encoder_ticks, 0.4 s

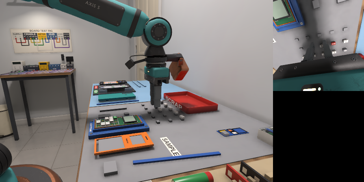R joints 2 4 108 0 68 -8, 674 -26 42, 0 -1 -100, -11 99 -1, 26. Camera 547 -539 211, 12 96 -24, 99 -13 -2
2074,2092,3274,2043,2825,1954,26

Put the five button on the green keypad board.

2063,2112,3258,2046,2818,1963,26
